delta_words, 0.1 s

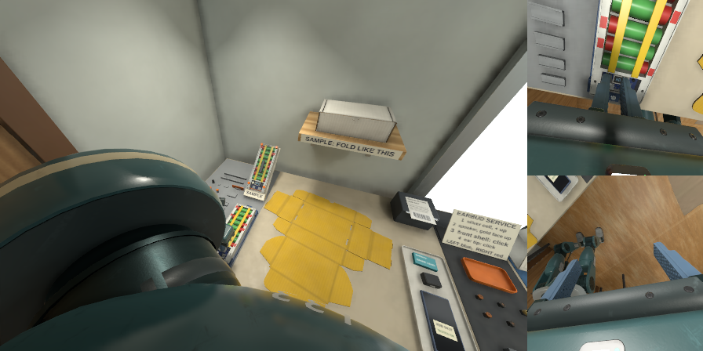R 455 214 -198, 0 100 0, 68 0 -73, 110. L -150 569 293, -1 100 2, 93 2 -37, 16. Base. Head 47 41. Camera 613, 0 66 75, 100 0 0

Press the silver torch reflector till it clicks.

R left 1 up 1 away 4 tipaway 0 L down 21 near 1 tipnear 1 tipright 1 close 1 B500500500 E500500
